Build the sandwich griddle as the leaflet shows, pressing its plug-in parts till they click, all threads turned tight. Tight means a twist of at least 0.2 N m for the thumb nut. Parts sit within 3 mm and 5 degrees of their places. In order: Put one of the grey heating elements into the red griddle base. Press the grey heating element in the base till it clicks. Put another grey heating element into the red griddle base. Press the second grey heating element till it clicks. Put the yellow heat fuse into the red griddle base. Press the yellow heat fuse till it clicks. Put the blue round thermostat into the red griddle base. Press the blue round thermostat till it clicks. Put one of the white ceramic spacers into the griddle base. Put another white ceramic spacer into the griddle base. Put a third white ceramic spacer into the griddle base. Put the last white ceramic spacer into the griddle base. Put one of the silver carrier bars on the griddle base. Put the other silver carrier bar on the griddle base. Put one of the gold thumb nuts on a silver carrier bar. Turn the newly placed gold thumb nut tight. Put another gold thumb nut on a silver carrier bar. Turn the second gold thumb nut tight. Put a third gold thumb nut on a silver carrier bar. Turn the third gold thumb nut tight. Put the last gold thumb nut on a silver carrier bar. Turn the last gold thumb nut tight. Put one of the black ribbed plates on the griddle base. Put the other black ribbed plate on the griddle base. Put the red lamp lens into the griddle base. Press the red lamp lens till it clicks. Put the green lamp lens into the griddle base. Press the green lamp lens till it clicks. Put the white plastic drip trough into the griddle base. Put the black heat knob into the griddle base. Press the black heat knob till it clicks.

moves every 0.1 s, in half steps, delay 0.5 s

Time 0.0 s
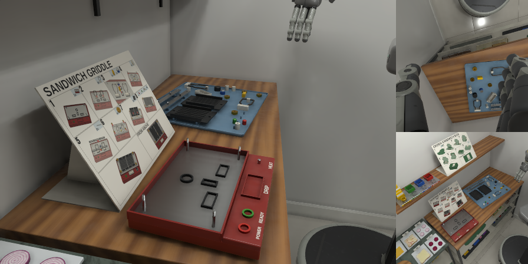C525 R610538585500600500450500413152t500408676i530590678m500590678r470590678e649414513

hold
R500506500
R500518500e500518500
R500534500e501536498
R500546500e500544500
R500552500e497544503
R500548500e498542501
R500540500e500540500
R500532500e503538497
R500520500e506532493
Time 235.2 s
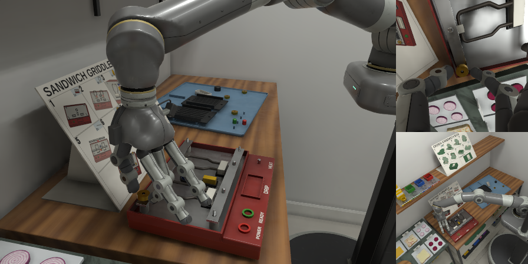C525 R477588374500600499591500459027t500473676i530624657m500524678r470625657e557494427

R502500501500566500500t500510496i500493506m500483494r500491508
R502498501500592500500i500492506m500485494
R500500500500598500500t500510497i500492506m500485495r500492506
R499500502500598500500i500492506r500492506
R499498502500600500500i500492505r500492505
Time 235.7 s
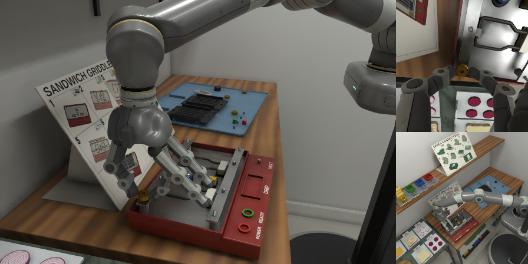C525 R477588375500600499598500481021t500477676i530624658m500521678r470624658e557495427

R499500502500600500500i500492505m500485494r500493505
R499500502500600500500i500492505r500495503
R500500500500598500500i500492505m500484494r500496502
R500500500498598499500r500499500
R499500502498598499500r500497501
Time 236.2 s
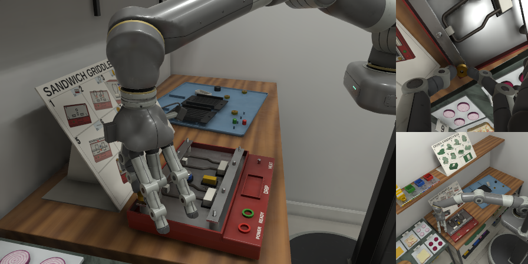C525 R477588375500600500548500412018t500478675i530611668m500520678r470611668e559494424

R500500500501598498500i500499500r500495502
R500500500501600498500t500505498m500492497r500498501
R501500502500600500500t500500499i500501499m500499500r500503499
R501498502500576500500t500499500m500501500
R500500500500536500500t500497500i500501500m500502500
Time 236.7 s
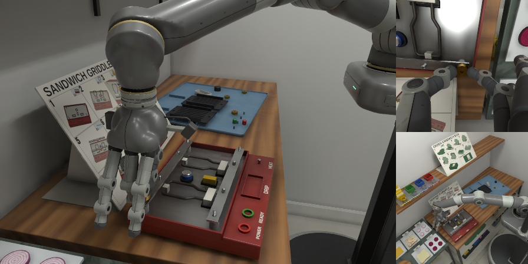C525 R477588375500600499456499410018t500478675i530600675m500520678r470604672e561494421

R500500500500486500500t500496500m500503499
R500500500500436500500t500494501i500507496m500505500r500505496
R500498500499408502500t500496500i500514491m500504500r500511492
R499498502499400502500i500515490r500513491
R502498501500400500500i500514490r500513490e496498507
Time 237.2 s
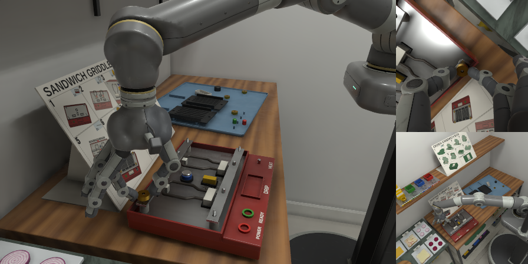C525 R477588375500600500404500471021t500477675i530600674m500522678r470605672e562495419

R500498500500400500500t500499500i500511491r500509493
R500500500500400500500r500506495
R499498502500400500500i500504496
R499500502500400500500r500501499
R500500500500400500500i500502499r500501499
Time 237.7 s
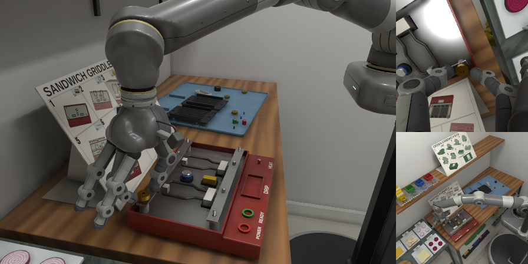C525 R477588375500600500445499416031t500472676i530615665m500526678r470616664e561494421

R502502501500400500500
R500500500499400502500
R500500500499400502500t500508500m500495500
R500500500502402501500t500509500
R499502502502424501500t500504500m500495500
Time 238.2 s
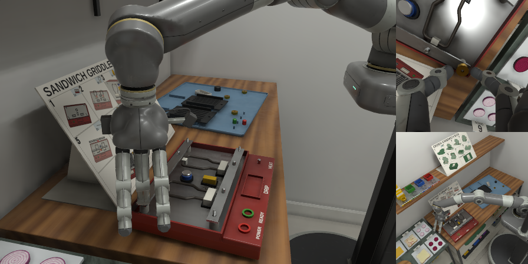C525 R477588375500600499537499407032t500472676i530624657m500526678r470624658e559494425

R500500500500466500500t500501500m500495500
Rt500501499m500497499
Rt500506498i500496503m500492497r500496503
R500500500500526500500t500510497i500493506m500487495r500493506
R500500500500566500500t500511496i500493506m500485494r500492506
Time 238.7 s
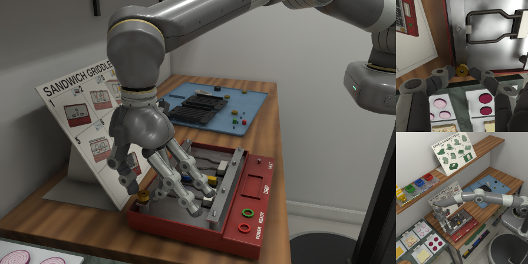C525 R477588375500600500597500475022t500477676i530625657m500523678r470624657e557495427

R500500500500592500500i500492506r500492506
R500500500500598500500t500510497i500492506r500492506
R500498500500598500500i500492506r500492505
R500498500500600500500i500492505r500492505
R500500500498600499500i500492505m500485495r500492505
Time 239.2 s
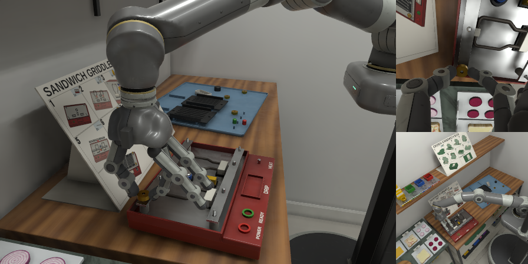C525 R477589375500600500595500469019t500479675i530620661m500521678r470620661e557495427

R500500500498598499500i500493504r500492505
R500500500500598500500i500493504r500492505
R500500500500598500500i500494503r500493504
R500500500500600500500
R499500502500600500500i500496502e507504481
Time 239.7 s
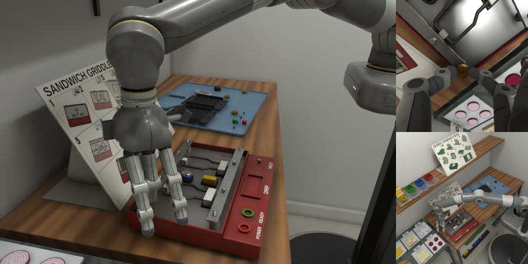C525 R477588375500600500521500402018t500479675i530606671m500520677r470606670e559494424

R499500502500600500500t500505498i500499500m500493497r500500499
R500500500498598499500t500499500i500502499m500499500r500502499
R499500502498576499500t500498500m500501500r500502499
R499500502500536500500t500497500m500502500
Rt500497500m500504500
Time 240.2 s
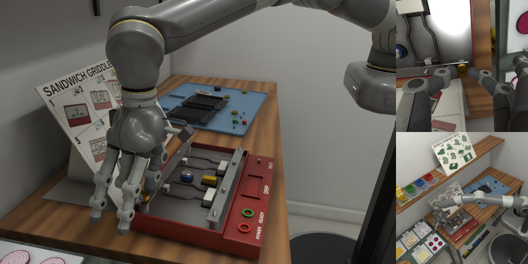C525 R477588375500600500440500420018t500479675i530599675m500520678r470597676e561494420

R501500498500500500500t500495500i500507496m500505500r500507496
Ri500515490m500503500r500516490
Ri500516489r500516490
R501498502500476500500t500498500i500514490r500515489
R501498502500436500500i500510493r500511491
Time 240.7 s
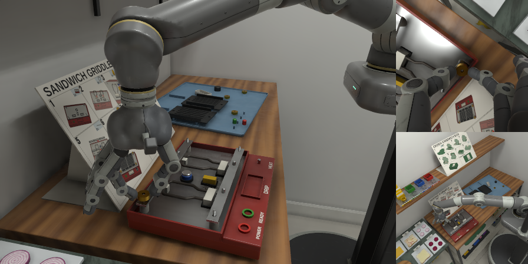C525 R477589375500600500404500471024t500476676i530600674m500523678r470599675e562495418

R500498500500408500500i500507495m500501500r500508493
R500498500500400500500i500504497r500505496
R500500500500400500500
R499498502500400500500
R499498502500402500500
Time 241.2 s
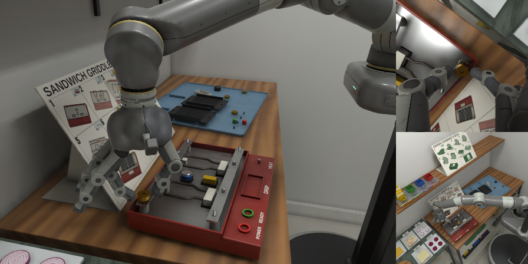C525 R477588375500600500409500458031t500472676i530619662m500526678r470618663e562494419

R500500500500402500500
R500500500499400502500
R500500500499400502500
R500500500500400500500
R500502500500400500500
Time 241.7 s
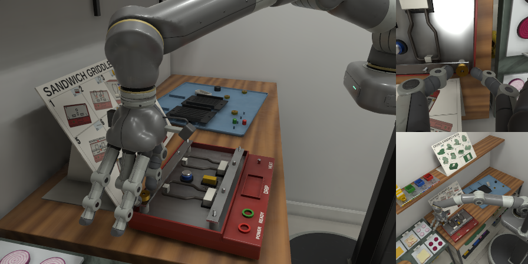C525 R477588375500600499481500402032t500471676i530624657m500527678r470624657e560494423

R500502500500402500500t500505500m500492500
R502500501500402500500m500490500
R502500501500424500500t500505500m500495500
R500500500500466500500t500505500m500499500
Rt500501500m500496499
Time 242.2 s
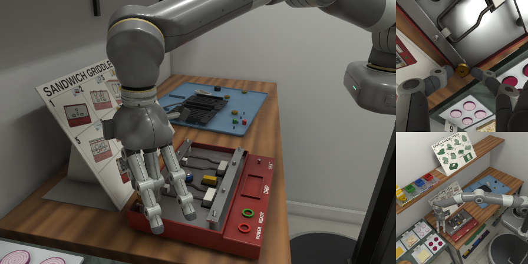C525 R477588375500600499570499429032t500471676i530624657m500527678r470624657e558494426

Rt500504498i500498502m500489496r500496503
R500500500500526500500t500508497i500494505m500483494r500493506
R499500502500566500500t500510496i500492507m500483493r500492506
R499500502500592500500i500492506r500492506
R499500502500600500500i500492506m500484494r500492506
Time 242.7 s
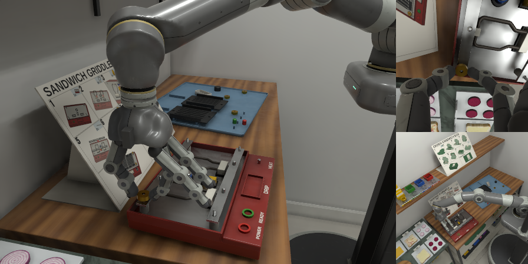C525 R477588375500600499599500483022t500476676i530624657m500521678r470624657e557495428

R499500502500600500500i500492506r500492505
R499500502500598500500i500492505r500492505
R499500502500598500500i500493505r500492505
R499500502501600498500r500492505e510506480
R499500502501600498500i500496502r500492504
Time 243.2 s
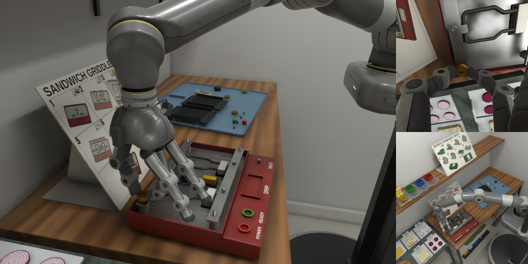C525 R477589374500600499577499437018t500477675i530615665m500519677r470615664e558494426

R499500502500598500500i500501499m500483494r500491504
R501500502500598500500i500502499
R501500502500600500500i500498501r500496502
R499500502500600500500t500504499i500497502m500491497r500500501
R501500502500598500500t500499500i500498501m500499500r500503499
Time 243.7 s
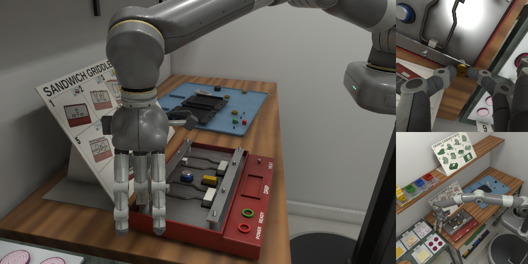C525 R477589374500600499493499400017t500478675i530606671m500519678r470602672e560495422

R501500502500576500500t500498500m500501500
R501500502500538500500t500497500m500502500
R502500501500488500500t500496500m500503499
R500500500500436500500m500503499
R500498500500408500500t500499500
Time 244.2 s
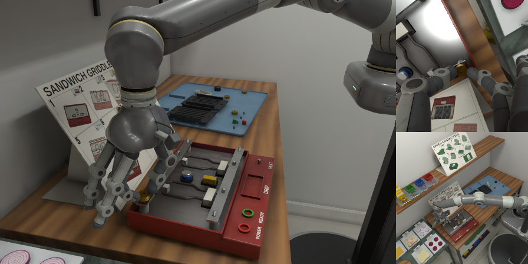C525 R477588374500600500415499448018t500478675i530604673m500519678r470596676e562494419

R500498500500400500500t500499500i500505497m500503500r500506497
R500498500500400500500t500499500i500512492r500516491
R500498500500400500500t500498501i500515489r500516490
R499498502500400500500i500513490r500516489
R500500500500400500500i500508493r500512491
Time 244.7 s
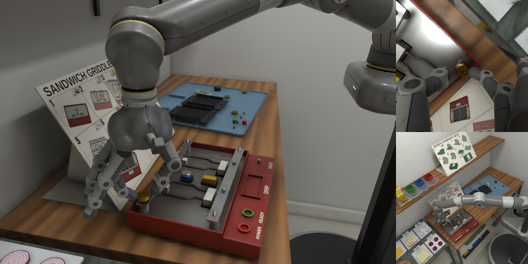C525 R477589375500600500418499443026t500474675i530604672m500524678r470598675e561494420

R500500500500400500500t500499500i500505495r500508493
R500500500500400500500i500503497r500504496
R500500500499400502500
R501502502499400502500
R502500501500400500500t500504500m500496500r500501499
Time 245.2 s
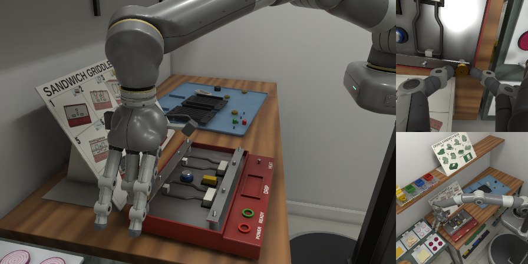C525 R477588375500600499509499400031t500472676i530622660m500526678r470620661e559494423

R500500500502402501500
R500502500500424500500t500504500m500496500
R500500500500466500500t500504500m500496500
Rt500504500m500496500
Rt500501500m500499500
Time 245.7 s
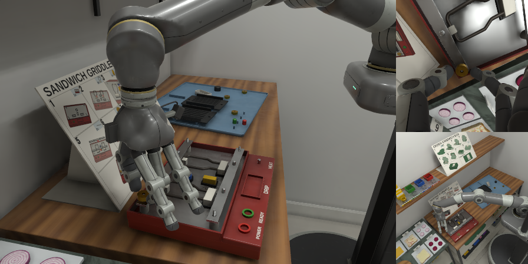C525 R477588375500600499582500443031t500472676i530621660m500526678r470624657e557494427

R500500500500526500500t500503499i500502498m500493498r500498502
R500500500500566500500t500507497i500498501m500487495r500495504
R500500500500590500500t500509497i500494505m500484494r500493506
R500500500500598500500t500508497i500493505r500492506
R500500500500600500500t500509497i500495504m500485495r500492506
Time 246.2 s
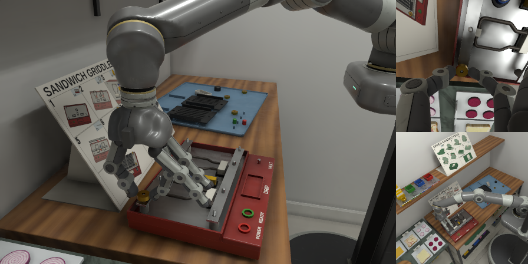C525 R477588375500600500599500483022t500476676i530621660m500522678r470624657e557495427

R499500502500600500500i500496503r500492506
R499500502500600500500r500492505
R499500502500600500500r500492505
R499500502500598500500i500499500r500492505
R499500502500598500500r500492504e510500484
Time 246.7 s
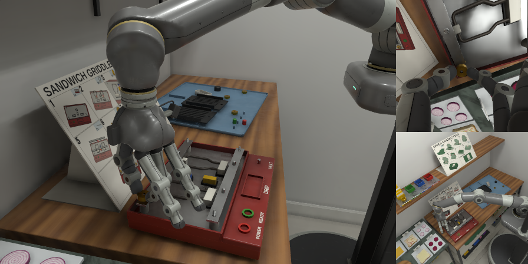C525 R477589375500600500564500423018t500478675i530611668m500519677r470616663e558494425

R499500502498598499500i500499500r500492504
R499500502500600500500i500495503m500485494r500493504
R499500502500600500500t500504499i500497502m500492498r500499501
R499500502500598500500t500499500i500501500m500500501r500504498
R501500502500576500500t500499500m500502500
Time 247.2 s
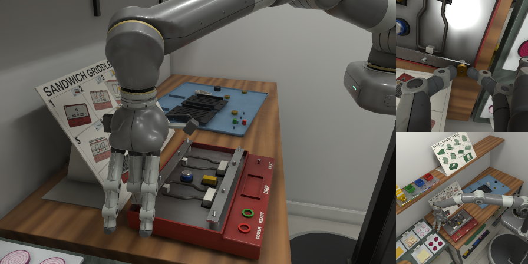C525 R477589374500600500474500403017t500479675i530608670m500519678r470604671e560494422

R501500502500536500500t500497500m500502500
Rt500496500i500500499m500503499
Rt500496500m500503499
Rt500498500i500500499
Rt500498500i500507495m500502500r500509495
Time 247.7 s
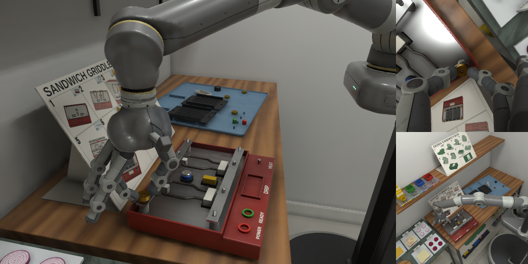C525 R477588375500600500407500463020t500478675i530607671m500521679r470600673e562495418

R500500500500492500500i500512492r500515490
R500500500500458500500t500498500i500513491m500502500r500517489
R500498500500420500500i500510492
R500498500500402500500i500506494r500508494
R500498500500400500500i500504496
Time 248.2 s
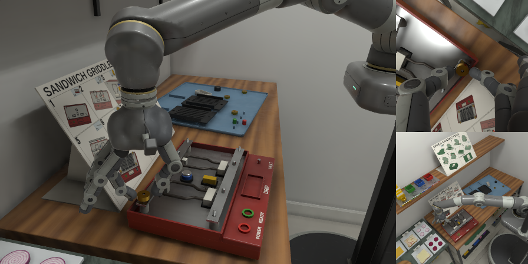C525 R477589375500600500404500471028t500474675i530607670m500525677r470602672e562494418

R500498500500400500500
R499498502500400500500i500502499r500502498
R500500500500402500500
R500500500500402500500
R500500500500400500500r500502498
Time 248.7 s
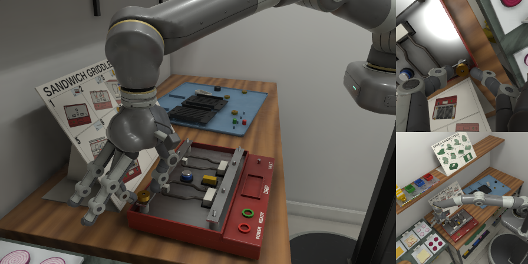C525 R477588375500600500438500421032t500472675i530622659m500527678r470623659e561494421

R500500500500400500500
R499502502500402500500
R502502501500400500500t500503501m500497501r500502498
R502500501500400500500t500506501m500494501
R500500500499408502500t500503499i500499501m500496499r500501499
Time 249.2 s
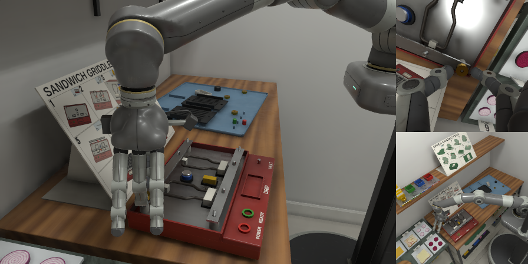C525 R477588374500600499538500407032t500472675i530625657m500527678r470623659e559494425

R500500500499446502500t500503500i500500499m500497500r500503497
R500500500500484500500t500505500m500495500r500503497
Ri500501499
R500500500500510500500t500501499m500498499
R500500500500544500500t500504498i500502498m500492497r500502498
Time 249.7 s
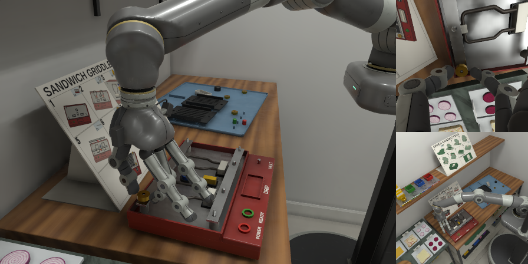C525 R477588375500600500595500468025t500475676i530625657m500523678r470622660e557495428

R500500500500582500500t500508496i500497502m500486494r500498502
R499500502500598500500t500510496i500493505m500484494r500494505
R499500502500598500500i500493505r500492506
R499500502500598500500t500509497i500496503r500492506
R500500500500600500500i500499501r500494504
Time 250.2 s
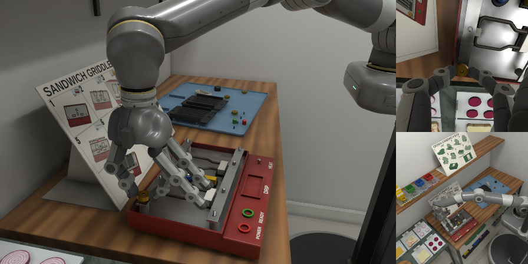C525 R477589375500600499595500469020t500477676i530621660m500520678r470621660e557495427

R500498500500600500500r500494504e509500482
R499500502498600499500i500501499r500494504
R499500502498598499500r500494503
R501500502501598498500
R500500500501600498500i500497502r500497502
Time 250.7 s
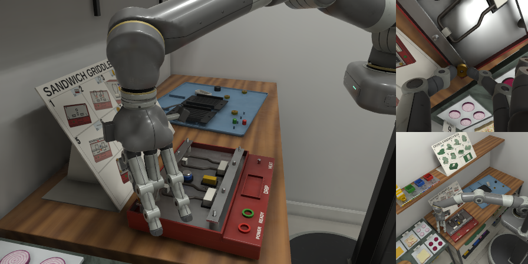C525 R477589374500600500540500408017t500479675i530608671m500519677r470612667e559494424

R500500500500600500500t500506498m500488496r500497502
R501500502500598500500t500502499i500499500m500496499r500499500
R501500502500592500500t500499500i500502499m500501500r500501499
R502500501500558500500t500498500m500502500
R500500500500514500500t500497500m500503500
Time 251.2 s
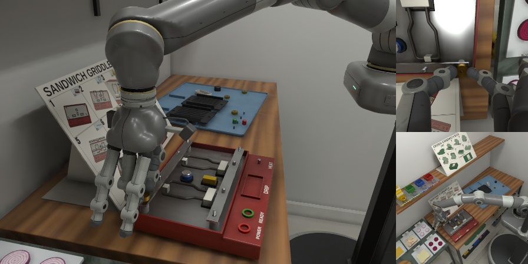C525 R477589374500600500448500414017t500479675i530608670m500519677r470603672e561495421

R500500500500460500500t500496500m500503500
R499498502500420500500
R499498502500402500500t500497500i500505496m500503500r500510494
R500498500500398500500t500497501r500515490
R500498500500400500500i500513490r500514490
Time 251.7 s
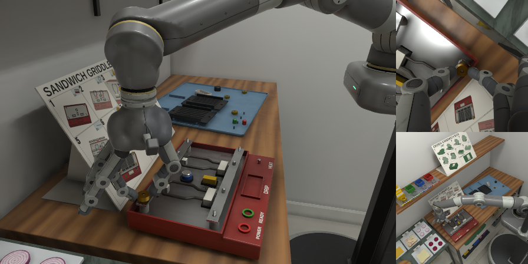C525 R477589375500600500404500471021t500477675i530609670m500522678r470603672e562495419

R500498500500400500500r500511491
R502498501500400500500t500499500i500511491r500507494
R500500500500400500500r500505496
R500500500500400500500i500505496
R500502500500400500500r500501499
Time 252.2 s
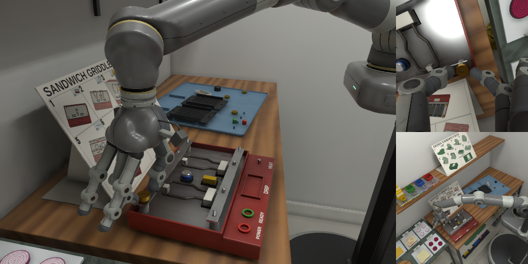C525 R477588375500600500453500412030t500473676i530609669m500526678r470614665e560494422

R499500502499400502500
R500500500499400502500t500504500m500496500
R500500500500400500500t500505500m500495500r500502498
R500502500500408500500t500505500m500495500
R500502500500444500500t500505500m500495500
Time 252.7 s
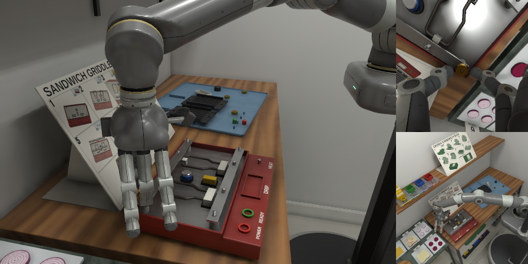C525 R477588375500600500546500411031t500472676i530622660m500526678r470625657e558495425

Rt500505500m500499500
R502500501500502500500t500502499i500499501m500495498
R502500501500510500500t500505498i500495504m500489496r500500499
R500500500500544500500t500509496i500493506m500484494r500496503
R500498500500582500500t500510496i500492506r500493506
